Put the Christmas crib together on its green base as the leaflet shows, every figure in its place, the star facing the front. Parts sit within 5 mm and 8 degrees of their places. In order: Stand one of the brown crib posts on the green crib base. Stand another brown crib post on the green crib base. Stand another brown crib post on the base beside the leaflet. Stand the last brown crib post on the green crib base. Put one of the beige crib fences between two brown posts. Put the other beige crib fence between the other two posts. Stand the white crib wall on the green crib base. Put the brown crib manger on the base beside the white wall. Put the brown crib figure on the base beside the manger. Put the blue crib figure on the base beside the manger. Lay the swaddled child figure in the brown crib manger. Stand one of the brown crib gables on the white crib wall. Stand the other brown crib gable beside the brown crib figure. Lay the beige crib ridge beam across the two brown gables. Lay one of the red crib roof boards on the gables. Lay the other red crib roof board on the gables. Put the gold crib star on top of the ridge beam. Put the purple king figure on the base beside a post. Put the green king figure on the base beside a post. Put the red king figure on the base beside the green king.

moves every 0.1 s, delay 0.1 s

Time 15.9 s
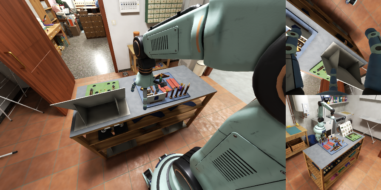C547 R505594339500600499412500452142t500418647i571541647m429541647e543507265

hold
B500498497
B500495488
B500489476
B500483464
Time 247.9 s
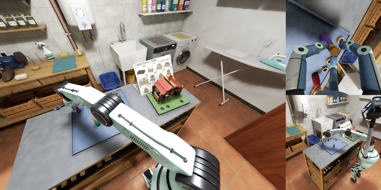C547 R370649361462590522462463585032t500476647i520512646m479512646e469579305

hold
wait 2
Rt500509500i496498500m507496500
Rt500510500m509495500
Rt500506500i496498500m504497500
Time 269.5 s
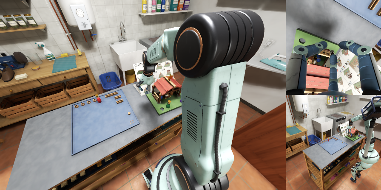C547 R503620376491599508465489593032t500476647i521512647m479512646e533517298

R436512507502501503500
R435512507502501504500
R435512508503502504500
R437512508503502503500
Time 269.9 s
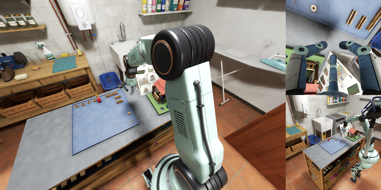C547 R479624379488599510466486593032t500476647i521512647m479512646e523523304

R436512507502501503500
R435513507502501504500
R437513507502501504500
R437512507502501504500
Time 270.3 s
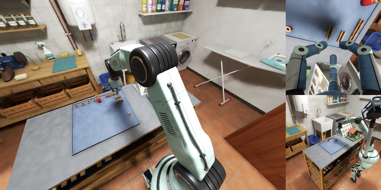C547 R448630383484598514470482594032t500476647i521512647m479512646e509533311

R436512507503501503500
R437512507503501503500
R439512507502502504500
R447511506502502503500
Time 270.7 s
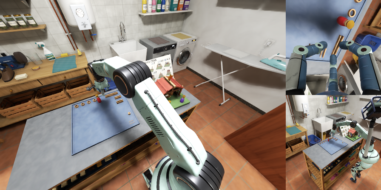C547 R420634386481597517472478594032t500476647i521512647m479512646e494549316

R459509505502501503500
R473506503
R489503502
hold
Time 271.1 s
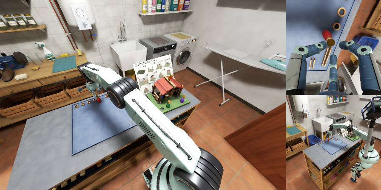C547 R405637387479596519474476594032t500476647i521512647m479512646e483567318

hold
hold
R499513500
R499526501501500500500
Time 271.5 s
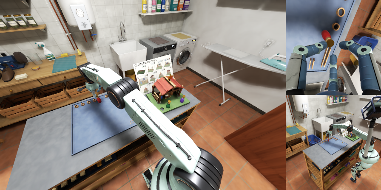C547 R405637387479596519474476594032t500476647i521512647m479512646e483568318

R500530501
R500526500
R500515500
hold
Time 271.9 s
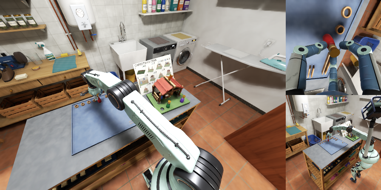C547 R405650388479596520474475593032t500476647i521512647m479512646e482572319

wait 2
R500500500
Rt500506500i495497500m504498501
Rm509495501
Rt500506499i495497499m504498500
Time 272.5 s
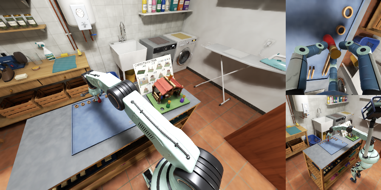C547 R405650388479596520474475593027t500479647i519511647m481511647e482572319

Rt500506500i495497500m505497500
Rt500503499i497498499m504498498
Rt500505497i493496496m509495495
Rt500508495i488493493m513493493
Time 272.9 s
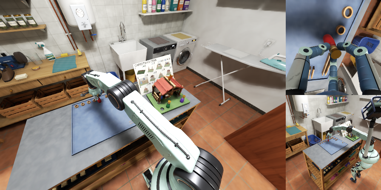C547 R405650388479596520474475593018t500483647i515509647m485508647e482572319

Rt500509495
R500499500t500508496
R500492500t500508497
R500485500
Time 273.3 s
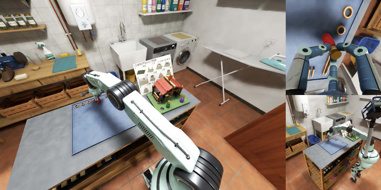C547 R405650388479596520474475593016t500484645i514508646m487508646e482572319

R500480500
R500480500
R500488500
hold
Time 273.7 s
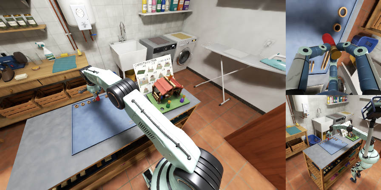C547 R405642388478596520474475593016t500484646i514508646m487508646e482569318

hold
R513498498500499500500
R529496495500498500500
R545492492500497500500
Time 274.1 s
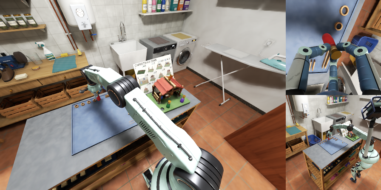C547 R409641387478596520473475593016t500484646i514508646m487508646e484566318

R554492491500496500500
R559491490501496499500
R559492490501497499500
R560492490500497499500
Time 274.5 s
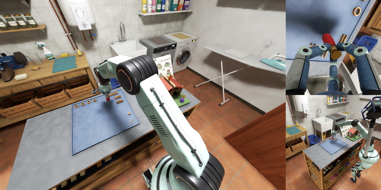C547 R432637383477595520468473591016t500484646i514508646m487508646e498543314

R559492490500496499500
R559492490500496499500i488495494m511493494
R560492490500496499500
R560492490500496499500
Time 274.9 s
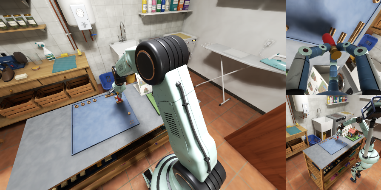C547 R458634379476595520463472589016t500484646i514508646m487508646e513529308

R560491490500497499500
R559492490500497499500
R559492491500496499500
R559492491500496499500
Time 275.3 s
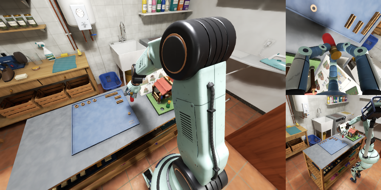C547 R484630374474595520459471586016t500484646i514508646m487507646e527519300

R559492491500496499500
R559492491500497499500
R560492491500497499500
R560492491500496499500
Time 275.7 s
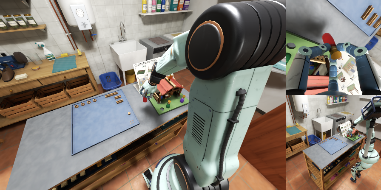C547 R510626370473594520454470584016t500484646i514508646m486507646e537514292

R560492490500496499500i489494494m512494493
R558497491501496499500
R554505492501496499500
R535526495
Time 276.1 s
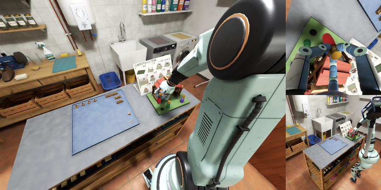C547 R536624366472594520449468580015t500484646i514508646m487507646e543511287

R516544499
R504543501
R501532500
R500517499
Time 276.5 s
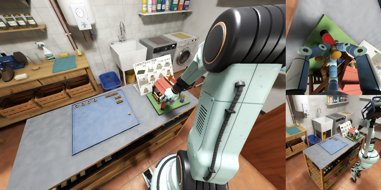C547 R542640365472594519448469579015t500484646i514508646m487507646e547515296

hold
hold
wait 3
R500501500
R500503500500500499500
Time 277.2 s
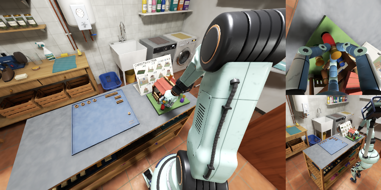C547 R542643365472594519448469579015t500484646i514508646m487507646e547517300

R500505500m513495494
R500506500
R501506500
R501506500
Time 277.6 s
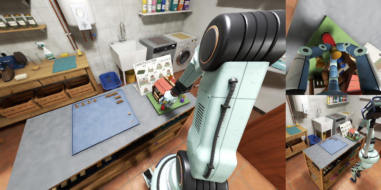C547 R542645365473594519448469579015t500485646i514508646m487508646e547517301

R500505500
R500505500501500500500
R500506500
R500506500
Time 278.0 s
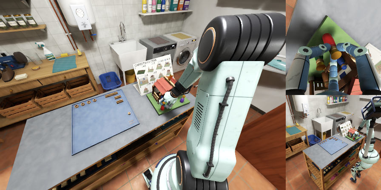C547 R543647365473594520448468579015t500485646i514508646m487508646e548518303

R500505500
hold
hold
hold
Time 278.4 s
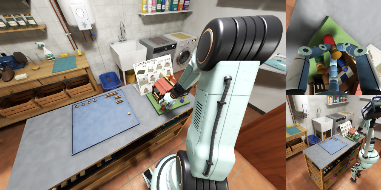C547 R543649365473594520448468579015t500485646i514508646m487508646e548519305

Rt500504498i494497497m506497497
R500500500t500501500i499500500m501500500
Rt500498500i502501500m498501500
Rt500496500i503502500m497502500
Rt500489500i509505500m490506500
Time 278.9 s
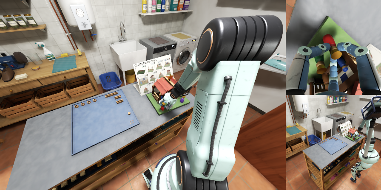C547 R543649365473594520448468579018t500484646i515509646m485509647e548519304

Rt500480500i517510500m482510500
Ri515508500
Rt500490500i509505500
hold
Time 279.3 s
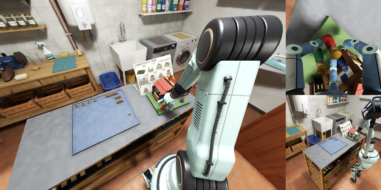C547 R543649365473594520448468579056t500464646i531518646m469518647e548519304

hold
R500494499
R501483499499500499500
R503469494498498497500
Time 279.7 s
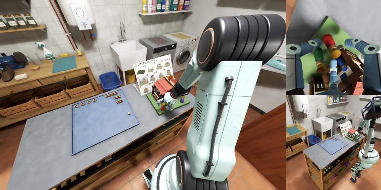C547 R543647365473594520448469579060t500462646i532519646m467519647e548519303

R506459486497494493500
R510452480495491490500
R513449477493490488500
R514449476492491488500
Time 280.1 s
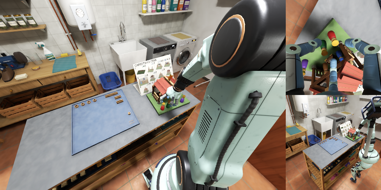C547 R546629358483598513437479575060t500462646i532519646m467519647e545512288

R513450477492491489500
R511458480493491491500
R509467485494493492500
R505479490496496495500
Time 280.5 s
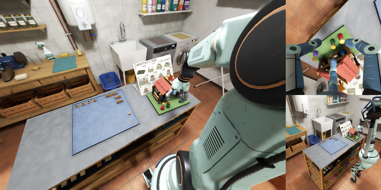C547 R552609348497600502426496567060t500462646i532519646m467519647e542508272

R502491496498498498500
hold
hold
hold
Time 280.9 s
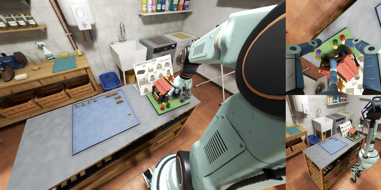C547 R553605347500600500424500565060t500462646i532519646m467519647e542508268

hold
hold
hold
hold
